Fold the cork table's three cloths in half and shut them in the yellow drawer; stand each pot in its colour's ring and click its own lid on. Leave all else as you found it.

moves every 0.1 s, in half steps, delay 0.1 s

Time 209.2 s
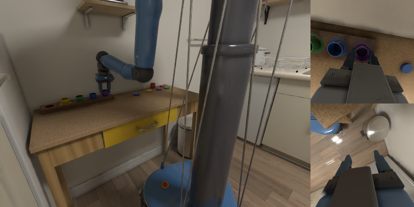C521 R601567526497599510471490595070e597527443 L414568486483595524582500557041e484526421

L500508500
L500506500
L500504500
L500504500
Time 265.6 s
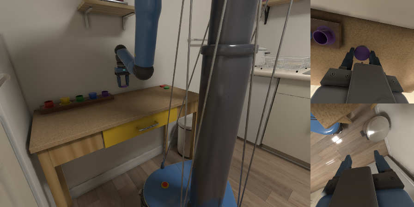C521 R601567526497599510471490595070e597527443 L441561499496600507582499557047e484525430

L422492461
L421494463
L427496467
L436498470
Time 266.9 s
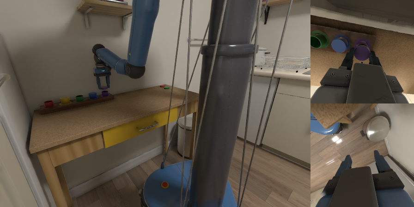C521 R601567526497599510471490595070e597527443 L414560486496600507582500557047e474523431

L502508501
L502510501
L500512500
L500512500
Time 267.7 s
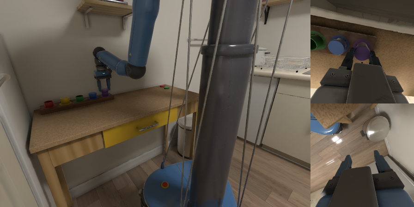C521 R601567526497599510471490595070e597527443 L414564486496600507582500557047e475523430

L500504500
L500504500
L500504500
L500504500
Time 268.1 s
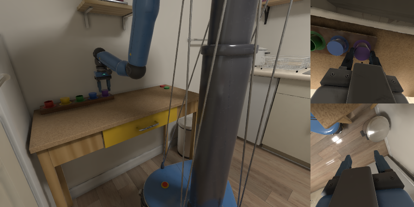C521 R601567526497599510471490595070e597527443 L414566486496600507582500557047e475523430

L500504500
hold
L500502500
L500502500
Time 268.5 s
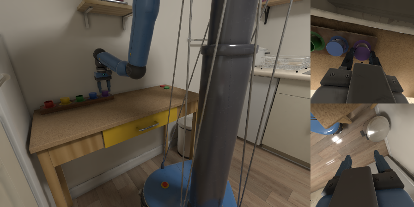C521 R601567526497599510471490595070e597527443 L414566486496600507582500557047e475523430

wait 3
L500500500
L500502500
hold
L500502500
L500504500
hold
L500506500
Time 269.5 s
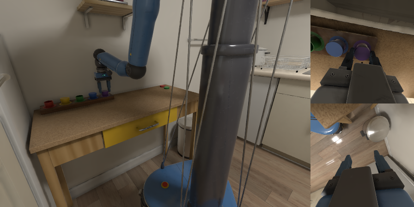C521 R602567526497599510471490595070e597527443 L414567486496600507582500557047e475523430

L500508500
hold
L501510498
hold
L501512498
hold
L500514500
L500516500
hold
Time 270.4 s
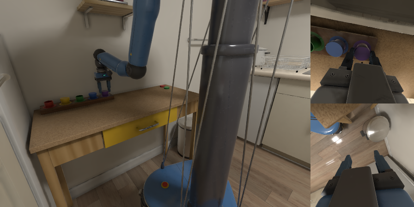C521 R602567526497599510471490595070e597527443 L414567486495600507582500557047e475523430

L500516500
hold
L500518500
L500520500
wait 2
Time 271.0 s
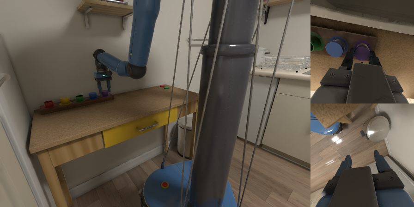C521 R602567526497599510471490595070e597527443 L414567486495600507582500557047e475523430

L500516500
L500512500
L500508500
L500504500
hold
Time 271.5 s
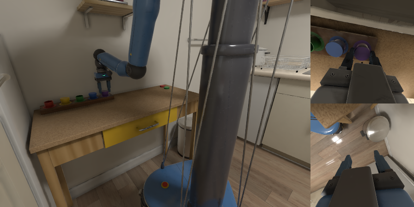C521 R602567526497599510471490595070e597527443 L414567486496600507582500557047e475523430

hold
L500500500
hold
hold
hold
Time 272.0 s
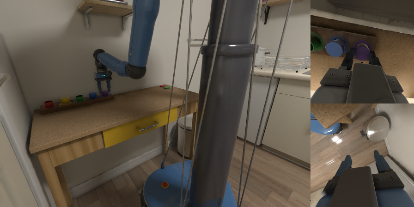C521 R601567526497599510471490595070e597527443 L414567486496600507582500557047e475523430

L500500500500500500513
hold
hold
hold
hold
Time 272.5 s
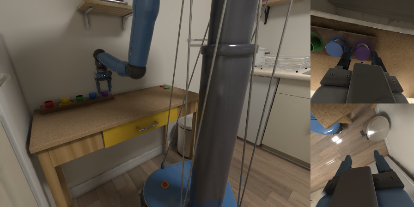C521 R601567526497599510471490595070e597527443 L414567486496600507582500557060e475523430

hold
L506486502
L513472504
L536470513501500503500
L558476522501500503504
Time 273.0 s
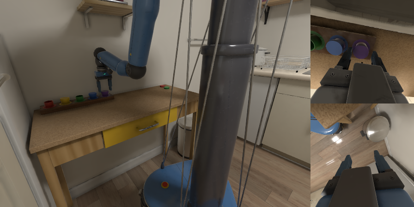C521 R601567526497599510471490595070e597527443 L416564487496600507582500557060e476523430

L573488529503500503500
L580498533505500504500
L581504536
L577506541
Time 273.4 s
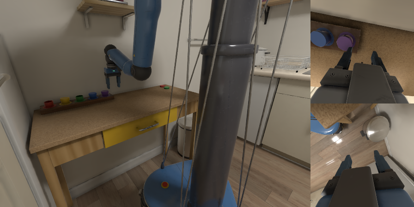C521 R602567526497599510471490595070e597527443 L431561493493599509582501557060e483525427

L576506545501500498500
L576504545
L576504545
L576504545499500497500
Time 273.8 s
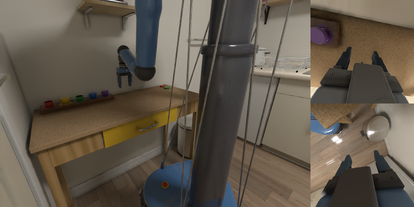C521 R601567526497599510471490595070e597527443 L448562502493599509582501557064e487525428

L576504547
L576504547
L576504545
L576502545
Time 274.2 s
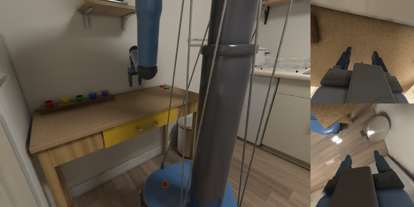C521 R601567526497599510471490595070e597527443 L465563513493599508582501557064e489524433

L574504544
L576504545499500497500
L576504545
L576502547
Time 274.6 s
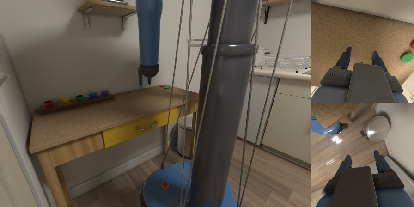C521 R601567526497599510471490595070e597527443 L482564522494600508582501557064e492523440

L576502545
L576504545501502498500
L576504545
L574502544
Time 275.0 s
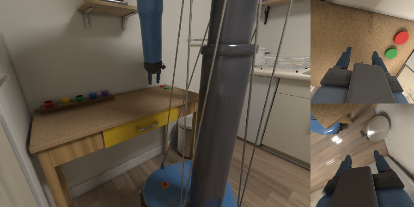C521 R601567526497599510471490595070e597527443 L499565533494600507582501557064e497519450

L574506544499500497500
L572510544
L560522537
L545534529500500500497
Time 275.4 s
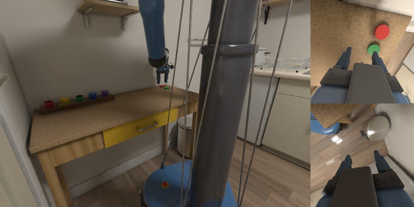C521 R601567526497599510471490595070e597527443 L515567543495600506582500557064e503513461

L529536520
L519528512503500499500
L509514505
L502504501
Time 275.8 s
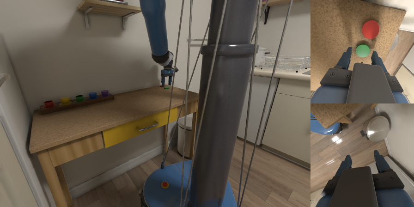C521 R602567526497599510471490595070e597527443 L523574548495600506582500557061e507508466

hold
hold
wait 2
L500504500
L500508500
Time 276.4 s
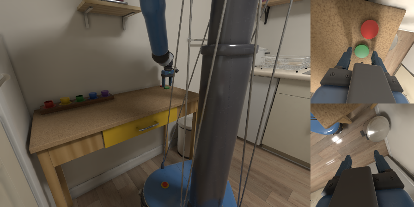C521 R602567526497599510471490595070e597527443 L523575548495600507582500557061e507508466

L498512499
L499516497
L501514498498500499500
L500508500
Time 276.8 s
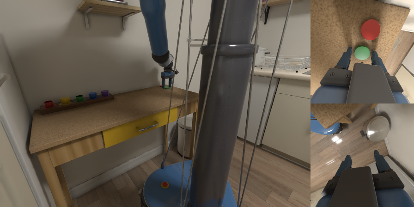C521 R602567526497599510471490595070e597527443 L523578547495600507582500557061e507508467

hold
L500500500
hold
hold
L500500500500500500494
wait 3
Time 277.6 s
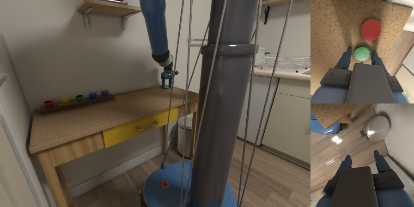C521 R602567526497599510471490595070e597527443 L523579548496600506582500557061e507508467

hold
L500498500500500500494
hold
L500500500500500500494
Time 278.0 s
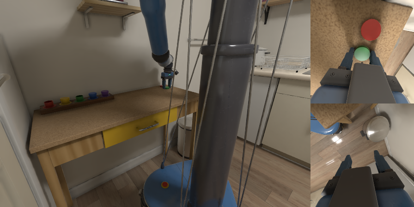C521 R601567526497599510471490595070e597527443 L523579548496600506582500557049e507508467

hold
L500500500500500500494
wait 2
L497482497
L493464496
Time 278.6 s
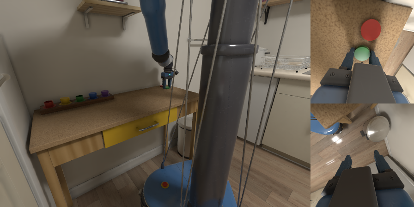C521 R601567526497599510471490595070e597527443 L523579548496600506582500557047e507508467

L476450488
L457446478
L441458467
L430474461
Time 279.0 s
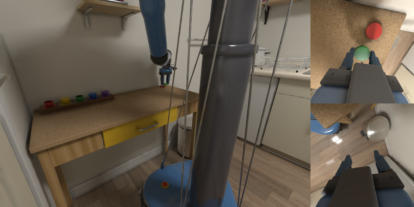C521 R602567526497599510471490595070e597527443 L518569545496600506582500557047e504511463

L425486458499500502500
L426494456
L426496454
L426496454
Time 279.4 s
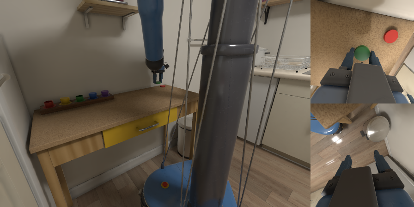C521 R601567526497599510471490595070e597527443 L502565536496600506582500557047e497517453

L424496453
L424494455
L424494455
L426496456
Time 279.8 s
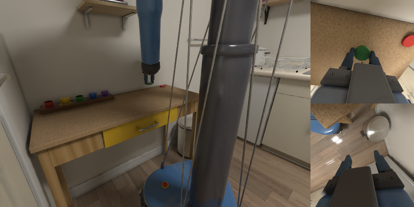C521 R601567526497599510471490595070e597527443 L485564526496600507582500557047e492521444

L426496456
L426494456
L426494454
L426496456
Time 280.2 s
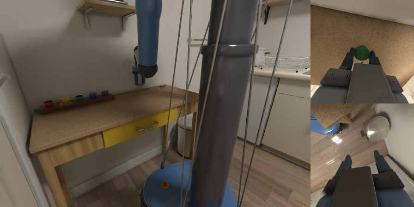C521 R602567526497599510471490595070e597527443 L469563516496600506582500557047e489523437

L424496455
L424494455
L426496454
L426494454
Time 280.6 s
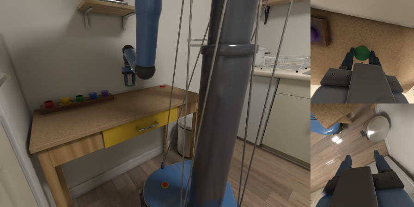C521 R601567526497599510471490595070e597527443 L452562506496600507582500557047e486524432

L424494455
L424496455
L426496456
L426496456
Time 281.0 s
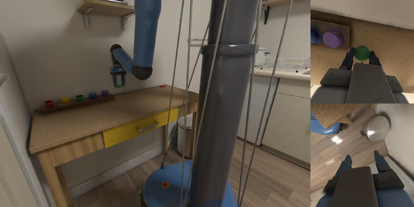C521 R602567526497599510471490595070e597527443 L435561496496600507582500557047e482524430

L426498454
L426498454
L426496454
L426498454
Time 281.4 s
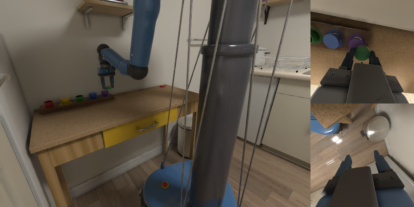C521 R601567526497599510471490595070e597527443 L418560486496600507582500557047e477524429

L426498454
L426498456
L426498456
L426498454
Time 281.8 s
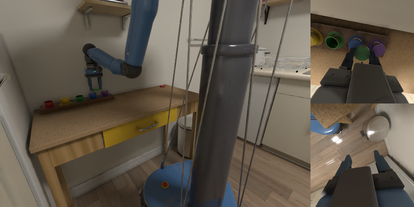C521 R601567526497599510471490595070e597527443 L402560476496600507582500557047e469522430

L432498456
L440500463
L455502471
L469502480
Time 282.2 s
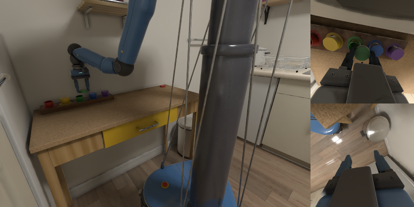C521 R601567526497599510471490595070e597527443 L387560466495600507582500557047e460519429

L485502489
L497500497
hold
hold
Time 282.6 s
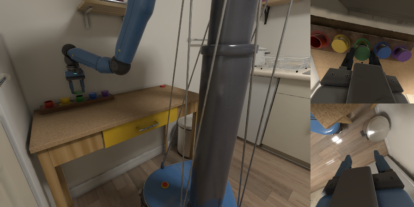C521 R601567526497599510471490595070e597527443 L383560463495600506582500557047e457518429

hold
L499504502
L499508502
L499510502
L502512501
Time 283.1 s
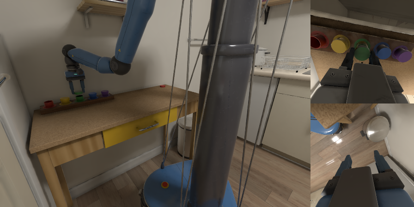C521 R601567526497599510471490595070e597527443 L382561464495600506582500557047e457518429

L502512501
L500510500
L500508500
L500508500
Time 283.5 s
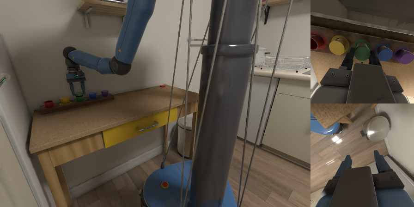C521 R601567526497599510471490595070e597527443 L383564464495600506582500557047e458518429

L500506500
L500504500
L500504500
L500504500
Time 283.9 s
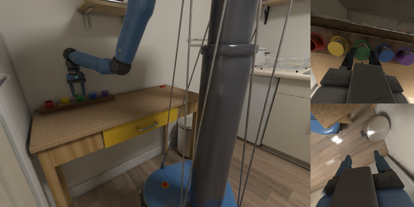C521 R601567526497599510471490595070e597527443 L383565464495600506582500557047e458518429

L500506500
L500508500
L500500500
hold
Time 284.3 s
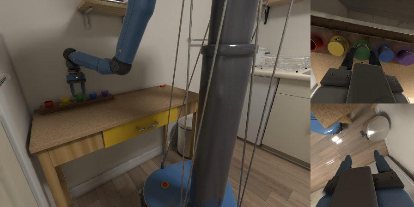C521 R602567526497599510471490595070e597527443 L383565464495600506582501557047e458518429

hold
hold
hold
hold
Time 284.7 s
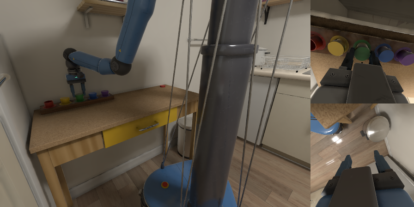C521 R602567526497599510471490595070e597527443 L383565464495600506582501557047e458518429

hold
L498502499
L497504501
hold
L500506500
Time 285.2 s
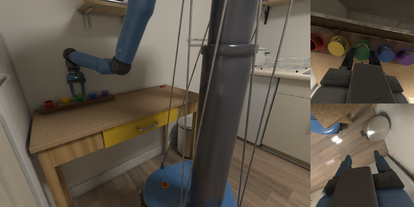C521 R602567526497599510471490595070e597527443 L382565464495600506582501557047e458518429

hold
L500508500
hold
L501510503
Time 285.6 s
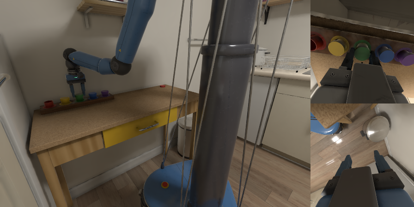C521 R602567526497599510471490595070e597527443 L382565463495600506582501557047e458518429

hold
L501512503
hold
L502514501
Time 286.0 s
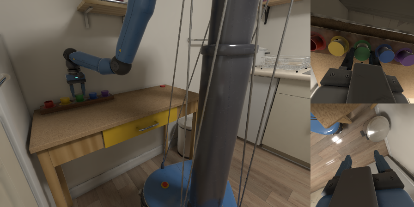C521 R602567526497599510471490595070e597527443 L382566464494600506582501557047e458518429

hold
L502516501
hold
hold
